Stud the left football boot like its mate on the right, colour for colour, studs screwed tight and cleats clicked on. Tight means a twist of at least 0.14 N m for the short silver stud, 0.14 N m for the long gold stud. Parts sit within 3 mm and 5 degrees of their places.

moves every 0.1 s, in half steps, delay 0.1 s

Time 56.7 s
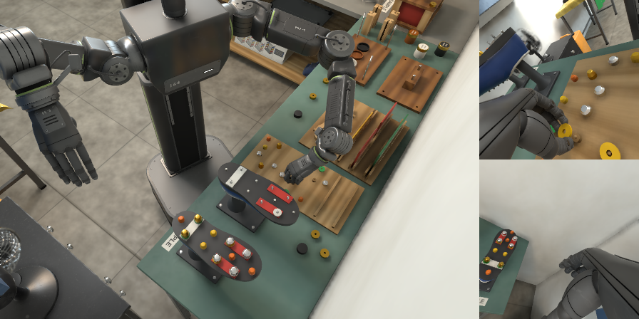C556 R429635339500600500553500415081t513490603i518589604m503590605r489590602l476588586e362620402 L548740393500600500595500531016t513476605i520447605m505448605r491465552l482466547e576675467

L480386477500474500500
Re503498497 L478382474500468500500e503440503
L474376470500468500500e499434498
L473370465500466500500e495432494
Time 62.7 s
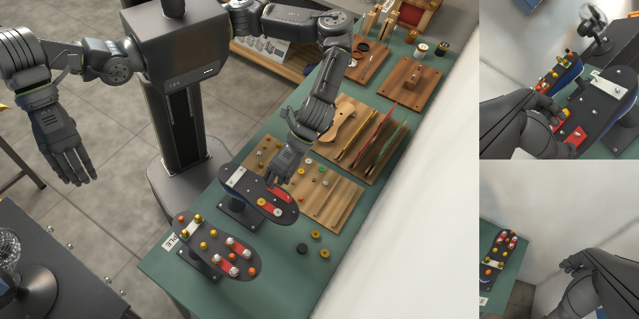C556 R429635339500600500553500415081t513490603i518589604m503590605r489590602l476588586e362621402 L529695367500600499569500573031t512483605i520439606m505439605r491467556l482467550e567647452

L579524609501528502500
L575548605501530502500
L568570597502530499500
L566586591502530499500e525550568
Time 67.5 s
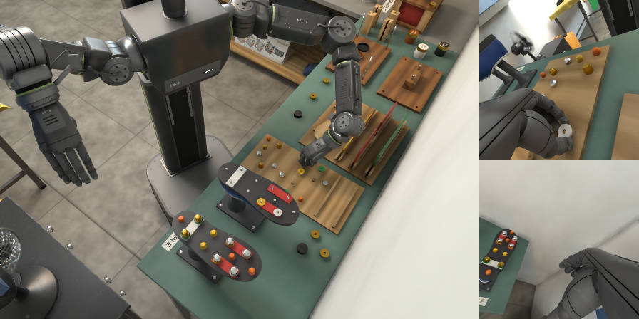C556 R429635339500600500553500415081t513490603i518589604m503590605r489590602l476588586e362621402 L563748414500600500595500531015t512475605i520448606m505447605r491466555l482467549e580674485

Lr500500498l500500498
hold
hold
L499478498
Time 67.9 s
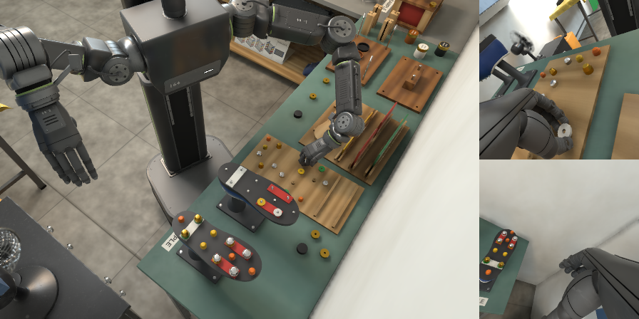C556 R429635339500600500553500415081t513490603i518589604m503590605r489590602l476588586e362621402 L563748414500600500595500531015t512475605i520447606m505447605r492466552l482467547e580674485

L496452495
L490422482498496501500
L481402466498492501500
L474394449500482500500
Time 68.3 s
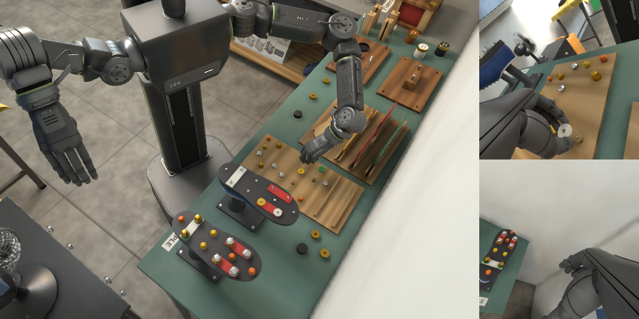C556 R429635339500600500553500415081t513490603i518589604m503590605r489590602l476588586e362621402 L562740412500600500595500532015t512475605i520447606m505447605r492466552l482467547e580672486

L466394434500472500500e499456469
L463396424500468500500e496456459
L459396419500468500500e492450451
L458396418500468500500
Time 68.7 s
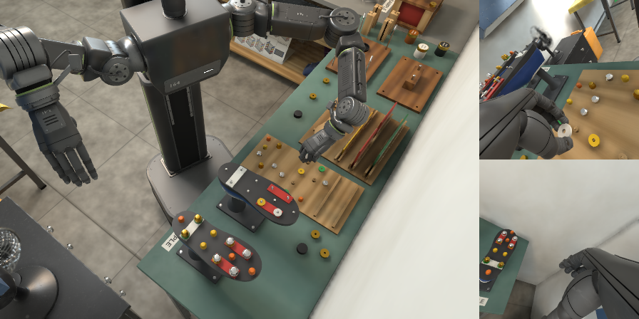C556 R429635339500600500553500415081t513490603i518589604m503590605r489590602l476588586e362620402 L557723401500600500589500546015t512475605i520447606m505447605r492466552l482467547e580666482

L458394418498470501500
L458396415498470501500
L455400412498468501500
L452416404500468500500e467450423
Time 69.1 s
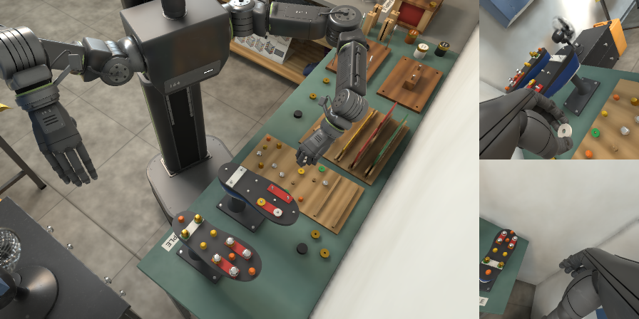C556 R429635339500600500553500415081t513490603i518589604m503590605r489590602l476588586e362621402 L550705386500600500579500561015t512475605i520447606m505447605r492466552l482467547e578658473

L448434397500468500500e458454412
L447460393499468498500e451464407
L448486397497468500500e450478411
L455508412497474500500
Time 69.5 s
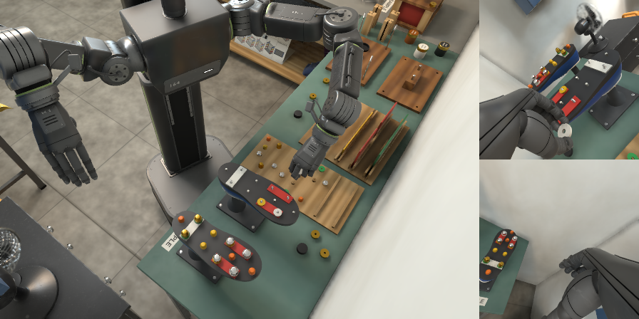C556 R429635339500600500553500415081t513490603i518589604m503590605r489590602l476588586e362620402 L542695369500600501567499574015t512475605i520447606m505447605r492466552l482467547e572650459

L465522432497482500500
L478534456
L486540472
L494532487
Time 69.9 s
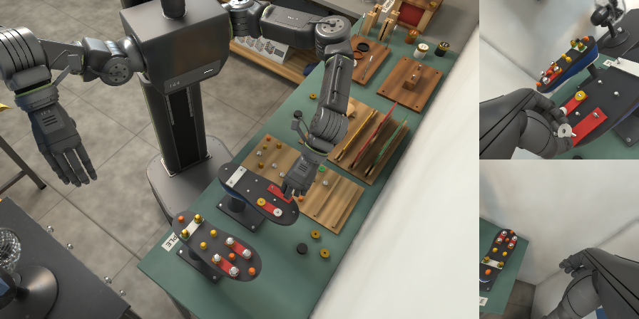C556 R429635339500600500553500415081t513490603i518589604m503590605r489590602l476588586e362621402 L536699357500600500559500581015t512475605i520447606m505447605r492466552l482467547e565650448

hold
hold
hold
hold
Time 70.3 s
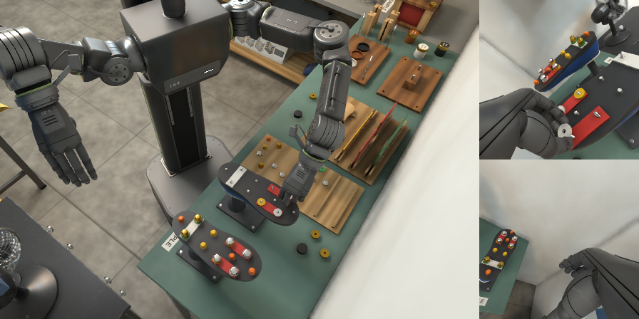C556 R429635339500600500553500415081t513490603i518589604m503590605r489590602l476588586e362621402 L536702356500600500559500581015t512475605i520447606m505447605r492466552l482467547e564652446

hold
hold
hold
L502498506
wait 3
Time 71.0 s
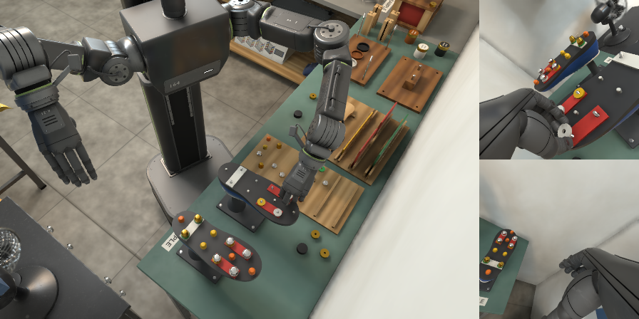C556 R429635339500600500553500415081t513490603i518589604m503590605r489590602l476588586e362621402 L536702356500600500559500581015t512475605i520447606m505447605r492466552l482467547e564652447

hold
L503504503
L503508503
L501512504
L501514504
L501514504
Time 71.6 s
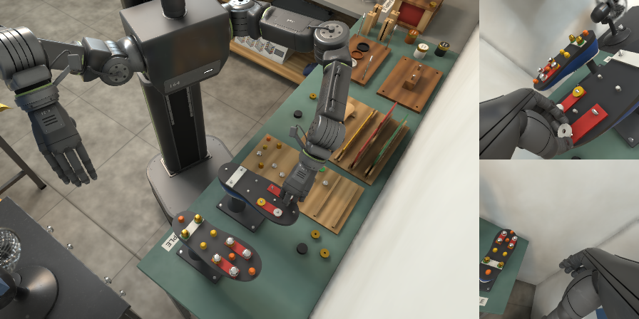C556 R429635339500600500553500415081t513490603i518589604m503590605r489590602l476588586e362621402 L536703356500600500559500581015t512475605i520447606m505447605r492466552l482467547e565653447

L500514503t501495499
Lt500498500i500501500m500501500
L500504503t500501500i500499500m500499500
Lt500501500i500498500
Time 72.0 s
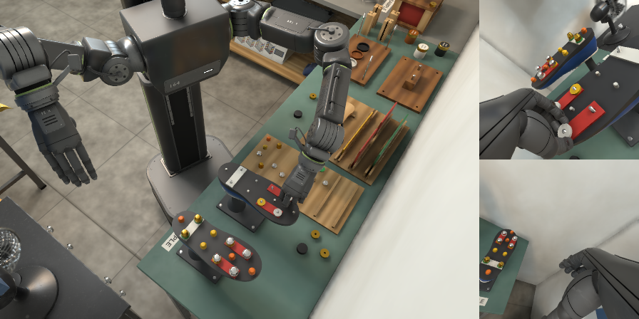C556 R429635339500600500553500415081t513490603i518589604m503590605r489590602l476588586e362621402 L536705356500600500559500581016t512476605i520447606m505448605r492466552l482467547e565654447

Lt500501500i500498500m500497501
Lt500502500i500497500m500496501
Lt500505500i500493500m500492501r500500501l500500501
Lm500490501r500500502
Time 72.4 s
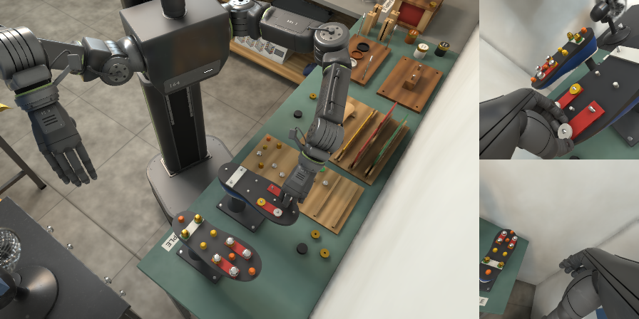C556 R429635339500600500553500415081t513490603i518589604m503590605r489590602l476588586e362621402 L536705356500600500559500581019t512478605i520445606m505447605r492466552l482467547e565654447

Lt501502499i500497499m501493500l500500501
Lm500499499r500500502l500500501
Lm500502500l500500501
Ll500500501
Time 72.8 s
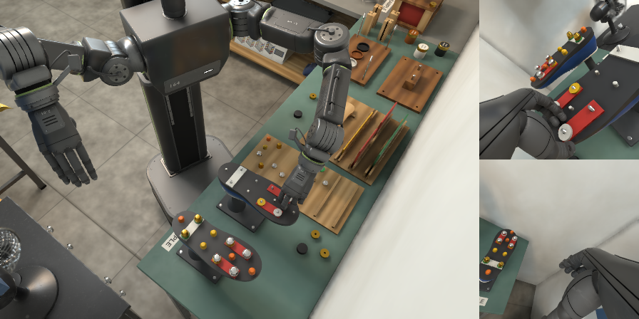C556 R429635339500600500553500415081t513490603i518589604m503590605r489590602l476588586e362621402 L536706356500600500559500581029t513481604i520440605m505439605r492466555l482467549e565654447

Ll501500501
Li500501500
hold
Ll500500501
hold
L501486504t500501500i500498500m500499500
L504466510
L512446529e512468526
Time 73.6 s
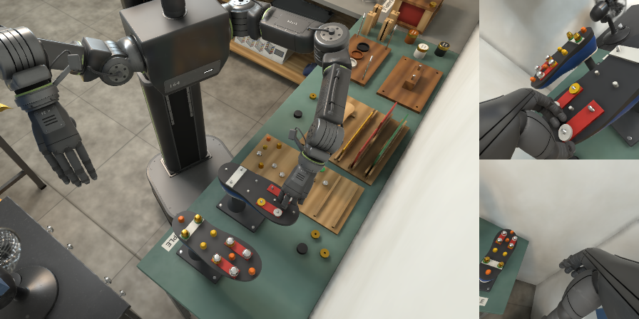C556 R429635339500600500553500415081t513490603i518589604m503590605r489590602l476588586e362621402 L536705356500600500559500581029t513481604i520440605m505440605r492466555l482467550e565654447

L527436561e529460555
L539450594
L548478617
L549518621
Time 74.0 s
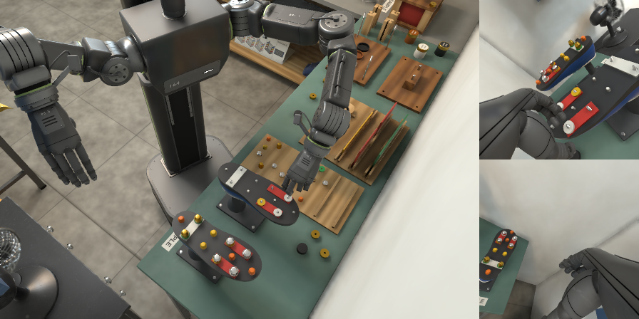C556 R429635339500600500553500415081t513490603i518589604m503590605r489590602l476588586e362621402 L540697364500600499559500581030t513482604i520439605m505439605r492466555l482467550e569648455

L547556615
L542586604e536538593
L539604594e527540580
L535612586
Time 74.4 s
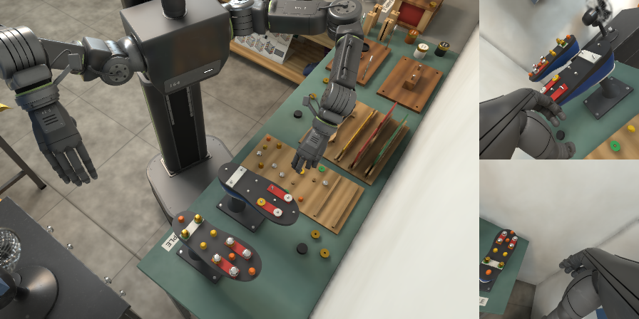C556 R429635339500600500553500415081t513490603i518589604m503590605r489590602l476588586e362621402 L548703383500600499559501581030t513482604i520439605m505439605r492466555l482467550e577652473

L531612582
L526604573
L523588560
L518576545
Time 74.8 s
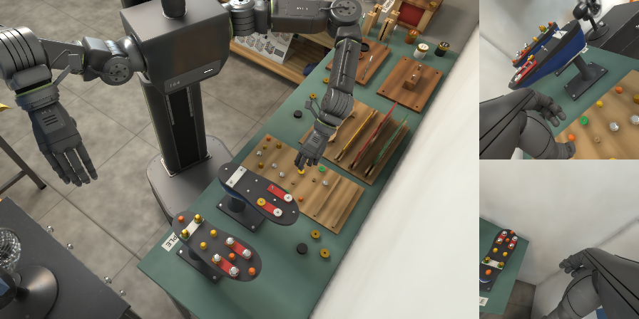C556 R429635339500600500553500415081t513490603i518589604m503590605r489590602l476588586e362621402 L553721396500600499559501581030t513482604i520439605m505439605r492466555l482467550e580659485

L512568535
L509564526
L506558519e500518500
L504546510
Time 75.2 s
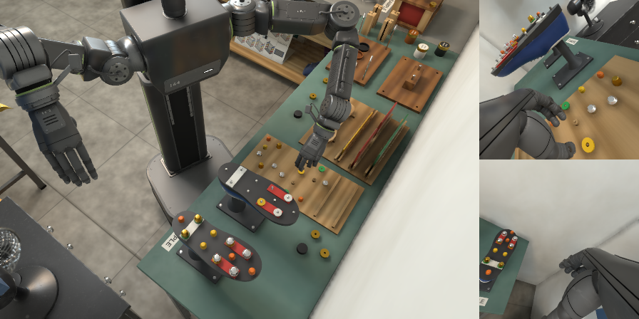C556 R429635339500600500553500415081t513490603i518589604m503590605r489590602l476588586e362620402 L556734403500600500559500581030t513482604i520439605m505439605r492466555l482467550e581665489

hold
L500512503
L500502503
hold
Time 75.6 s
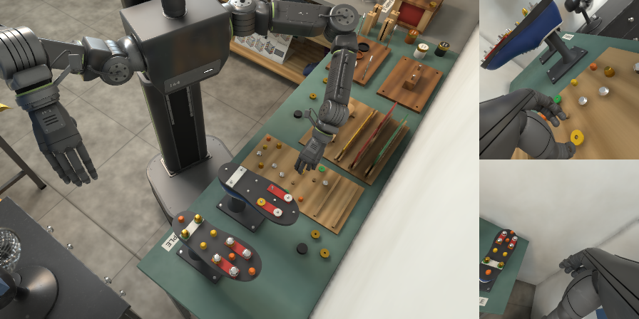C556 R429635339500600500553500415081t513490603i518589604m503590605r489590602l476588586e362620402 L556740404500600500559500581030t513482604i520439605m505439605r492466555l482467550e581666488

hold
L498514501
L497528500
L497534500
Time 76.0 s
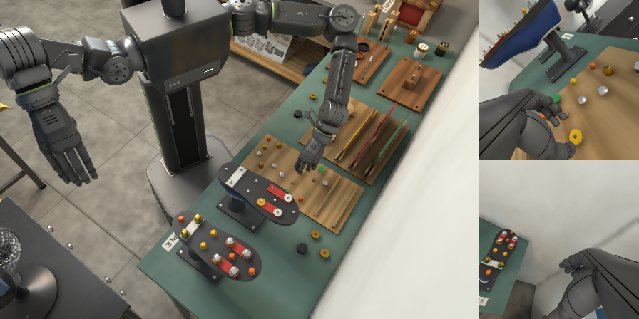C556 R429635339500600500553500415081t513490603i518589604m503590605r489590602l476588586e362620402 L556741404500600500559500581030t513482604i520439605m505439605r492466555l482467550e581667488

L498532501
L498528501
L500524503
L500516503
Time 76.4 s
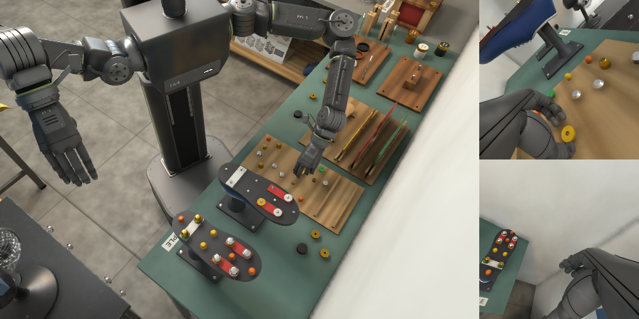C556 R429635339500600500553500415081t513490603i518589604m503590605r489590602l476588586e362620402 L556747404500600500559500581030t513482604i520439605m505439605r492466555l482467550e581669487

hold
hold
Lt500498500i500503500m500503500
Lt500496500i500505500m500505500
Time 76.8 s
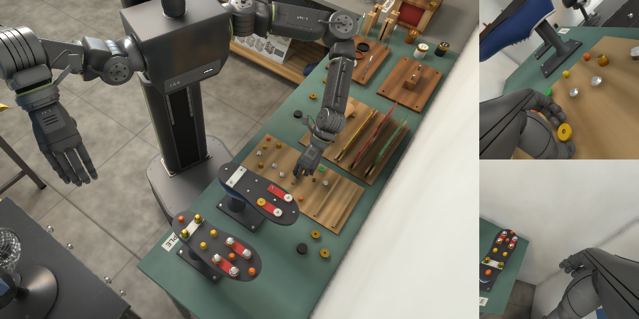C556 R429635339500600500553500415081t513490603i518589604m503590605r489590602l476588586e362620402 L556748404500600500559500581030t513482604i520439605m505439605r492466555l482467550e580670486

Lm500505500
Lt500496500i500505500m500505500
Li500505500m500505500
Lt500497500i500505500m500505500
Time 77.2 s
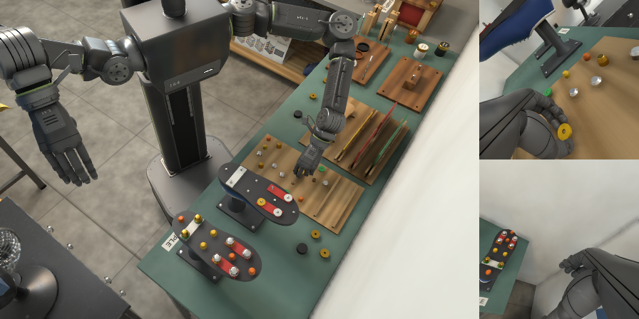C556 R429635339500600500553500415081t513490603i518589604m503590605r489590602l476588586e362620402 L556748404500600500559500581020t513478604i520445605m505446606r492466555l482467550e580670486

Lt500497500i500505500m500506500
Lt500500501i499501500m500501499
Lt500496499i499501499m500501498r500500499l500500499
Lm500501499r500500498l500500498
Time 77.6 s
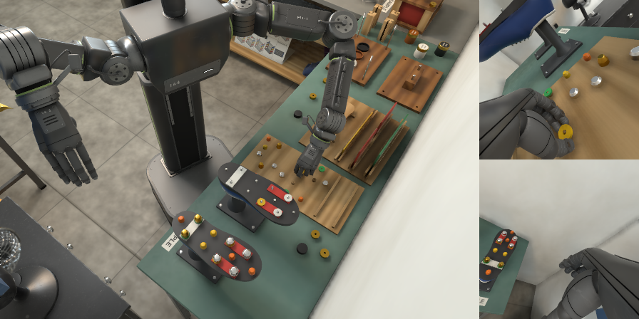C556 R429635339500600500553500415081t513490603i518589604m503590605r489590602l476588586e362620402 L556748404500600500559500581017t513478605i520448606m505449606r492466555l482467550e580670486

Lt500494499i500503500m500503500
Li500504500r500500498l500500498
Lr500499498
Lm500503499
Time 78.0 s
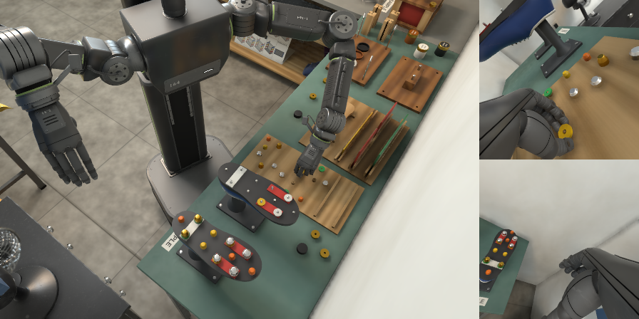C556 R429635339500600500553500415081t513490603i518589604m503590605r489590602l476588586e362620402 L556748404500600500559500581016t513477605i520448606m505449606r492466553l482467548e580670486

hold
hold
hold
L498500501
L497500500
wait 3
L499478498
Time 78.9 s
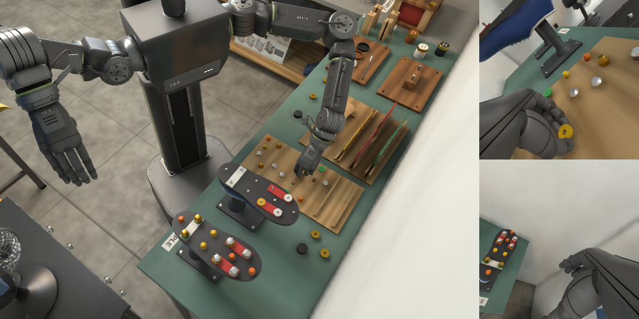C556 R429635339500600500553500415081t513490603i518589604m503590605r489590602l476588586e362620402 L556748403500600500559500581015t512477605i520448606m505449606r492466552l482467547e580670486

L497452497
L490418488e503462503
Re503498500 L480394477e500450494
L470380465e499448480
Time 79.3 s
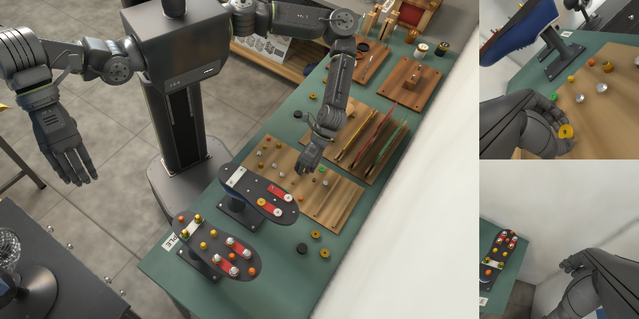C556 R429635339500600500553500415081t513490603i518589604m503590605r489590602l476588586e362620402 L556742403500600500559500581016t512477605i520448606m505449606r492466552l482467547e581668487

L462376453e495448467
L456376446e492446457
L453378443e488446450
L452378441e483442443
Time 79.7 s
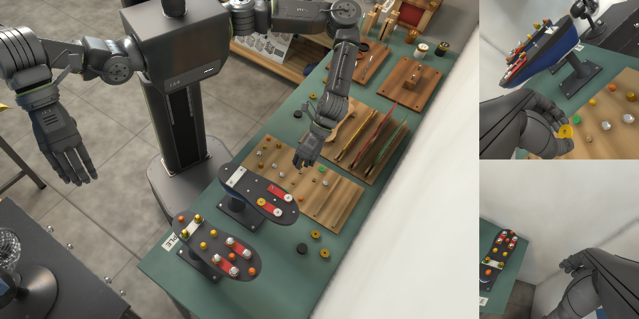C556 R429635339500600500553500415081t513490603i518589604m503590605r489590602l476588586e362620402 L550722395500600500559500581016t512477605i520448606m505449606r492466552l482467547e580659483

L450380440
L445392431
L436410420
L428442411
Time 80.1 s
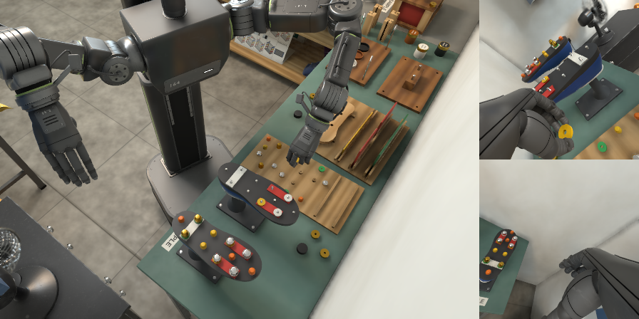C556 R429635339500600500553500415081t513490603i518589604m503590605r489590602l476588586e362620402 L542702385500600500559500581016t512477605i520448606m505449606r492466552l482467547e577649473

L426472408t501495499m500502499e452482399
L435502419e454492410
L449520435
L466534458
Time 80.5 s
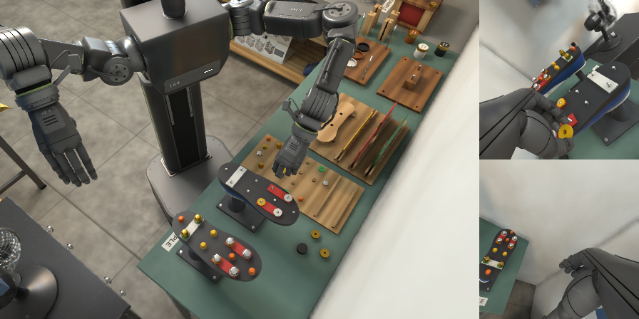C556 R429635339500600500553500415081t513490603i518589604m503590605r489590602l476588586e362620402 L530696370500600501559499581016t513477605i520448606m505449606r492466552l482467547e570645457

L479540476
L490530488
hold
hold
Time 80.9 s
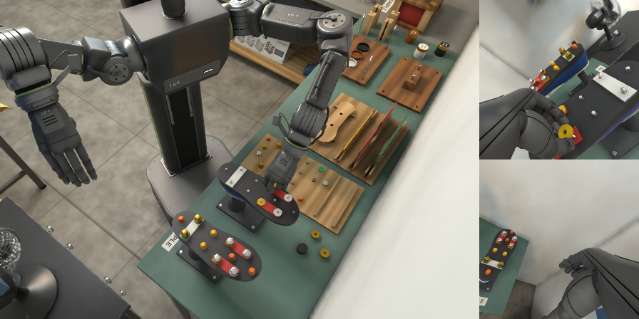C556 R429635339500600500553500415081t513490603i518589604m503590605r489590602l476588586e362620402 L526701364500600500559500581016t513477605i520448606m505449606r492466552l482467547e566648450

L500502503
hold
hold
hold
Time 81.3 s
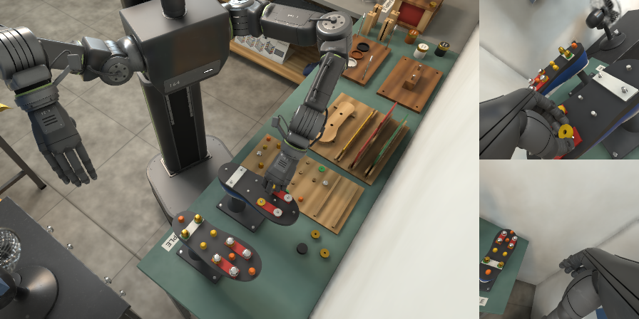C556 R429635339500600500553500415081t513490603i518589604m503590605r489590602l476588586e362620402 L525702363500600500559500581016t513477605i520448606m505449606r492466552l482467547e566648450

hold
L503498503
hold
hold
L501498504
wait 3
L501502502
L500508500
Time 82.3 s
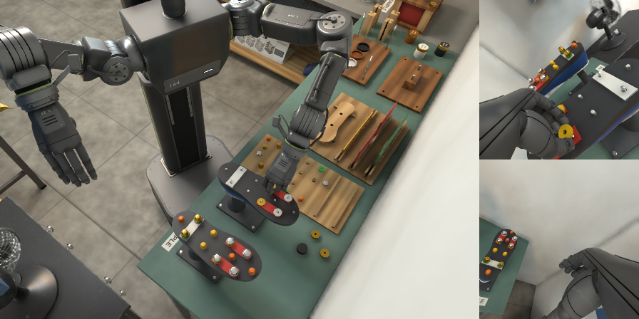C556 R429635339500600500553500415081t513490603i518589604m503590605r489590602l476588586e362620402 L526702363500600500559500581016t513477605i520448606m505449606r492466552l482467547e566648450

L500512500
L501514502
L501514502
L500512503t500496499i499502499m500501500
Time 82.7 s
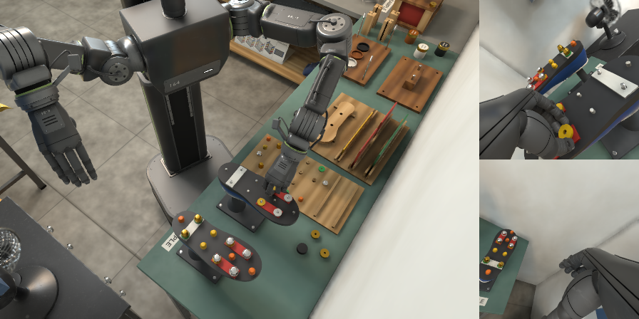C556 R429635339500600500553500415081t513490603i518589604m503590605r489590602l476588586e362620402 L526704363500600500559500581016t513477605i520448606m505449606r492466552l482467547e566649450

L500508503t500499500i500501500
Lt500501500i500499500m500499500
Lt500501500i500499500
Lt500502500i500498500m500497500
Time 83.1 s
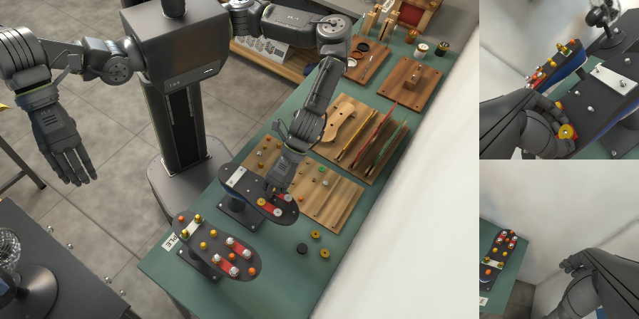C556 R429635339500600500553500415081t513490603i518589604m503590605r489590602l476588586e362620402 L526705363500600500559500581018t513479605i520448606m505449606r492466552l482467547e566650450

Lt500502500i500497500m500497500
Lt500505500i500493500m500492500r500500501
Lt500503500r500500502l500500501
Lt500501500
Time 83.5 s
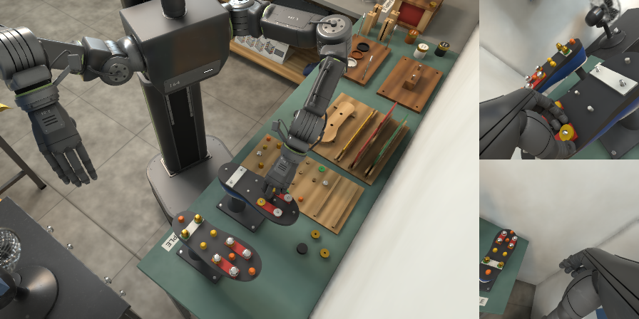C556 R429635339500600500553500415081t513490603i518589604m503590605r489590602l476588586e362620402 L526706363500600500559500581027t513482605i520442606m505443606r492466552l482467547e566650450

Li500499499r500500502l500500501
Lt500499499l501500501
Ll501500501
Lr500501501
Ll500500501
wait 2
L504478507500498500500t500501500i500499500m500499499
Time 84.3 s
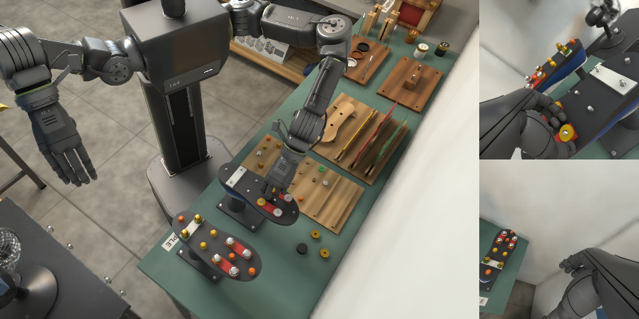C556 R429635339500600500553500415081t513490603i518589604m503590605r489590602l476588586e362620402 L526706363500600500559500581029t513481604i520440605m505440606r492467555l482467550e566650450

L509456513500496500500
L521442530500488500500m500499500e512462535
L535442546500478500500e520454557
L549458566500468500500e526454573
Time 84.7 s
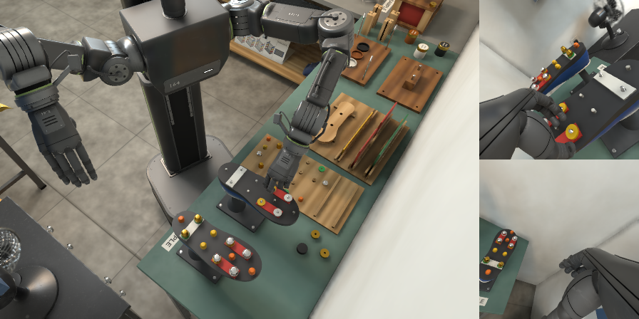C556 R429635339500600500553500415081t513490603i518589604m503590605r489590602l476588586e362620402 L528699366500600500556500583030t513482604i520439605m505439605r492467555l482467550e567647452

L557478575500460500500
L557510575500454500500
L549540566500452500500
L536566548500450500500
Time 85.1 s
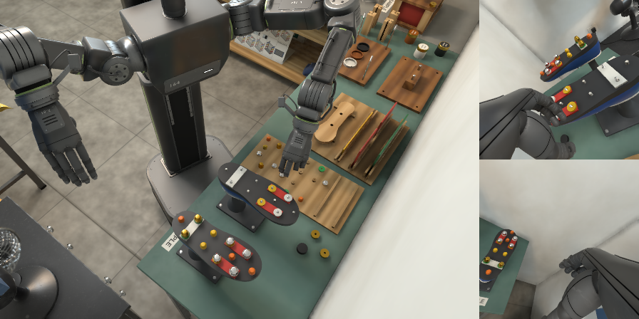C556 R429635339500600500553500415081t513490603i518589604m503590605r489590602l476588586e362620402 L537697377500600499535500594030t513482604i520439605m505439605r492467555l482467550e572640466

L522584531500450500500
L511602519501452502500
L506612513501452502500e507556475
L505600509500452500500
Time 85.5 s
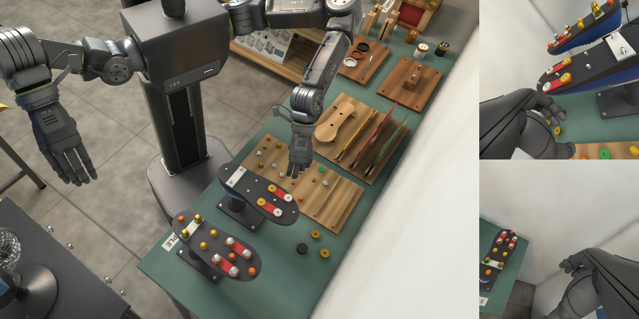C556 R429635339500600500553500415081t513490603i518589604m503590605r489590602l476588586e362620402 L541711382500600500507500600030t513482604i520439605m505439605r492467555l482467550e574641470

L504582507499454498500
L501564504499464498500
L501560504499476498500
L501562504
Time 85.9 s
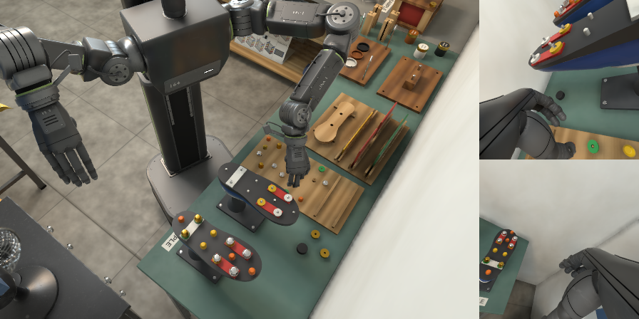C556 R429635339500600500553500415081t513490603i518589604m503590605r489590602l476588586e362620402 L541726383500600500483500599030t513482604i520439605m505439605r492467555l482467550e575650465

L501564504500494500500
L501562504
L501556504e499534490
L500538503e499522493
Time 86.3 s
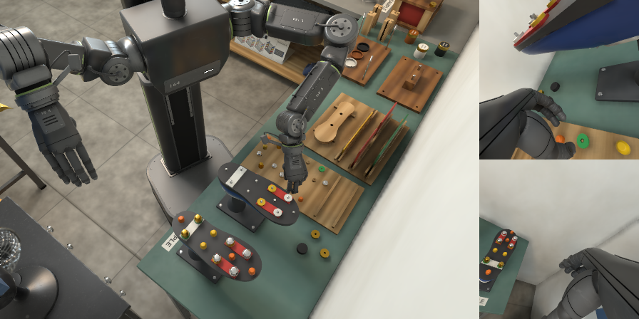C556 R429635339500600500553500415081t513490603i518589604m503590605r489590602l476588586e362620402 L542736383500600501479499598030t513482604i520439605m505439605r492467555l482467550e575658463

Le499512496
L500506503
hold
hold
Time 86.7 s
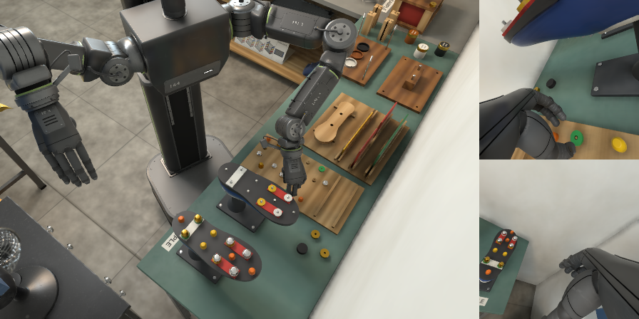C556 R429635339500600500553500415081t513490603i518589604m503590605r489590602l476588586e362621402 L542740383500600501479499598030t513482604i520439605m505439605r492467555l482467550e574661462

hold
L500514503
L500530503
L500536503498500501500e498522491
L501534502
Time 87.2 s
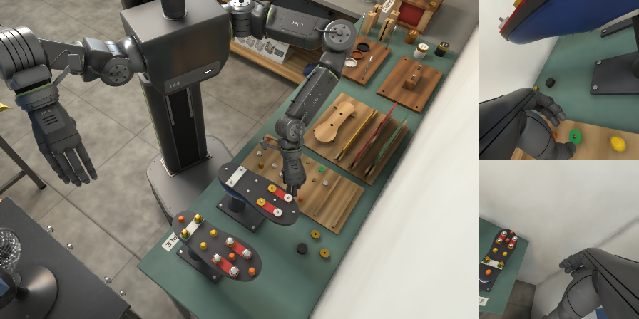C556 R429635339500600500553500415081t513490603i518589604m503590605r489590602l476588586e362621402 L542742383500600501479499598030t513482604i520439605m505439605r492467555l482467550e574662462

L501528502
L500524503
L500516503
L500508503
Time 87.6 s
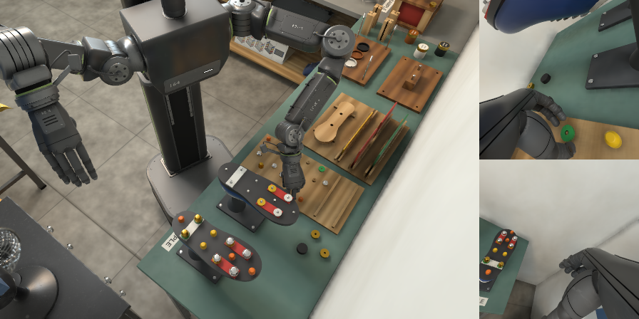C556 R429635339500600500553500415081t513490603i518589604m503590605r489590602l476588586e362620402 L542747383500600500479500598030t513482604i520439605m505439605r492467555l482467550e574665461

hold
Lt500498500i500502500m500503500
Lt500496500i500504500m500505500
Li500504500m500505500
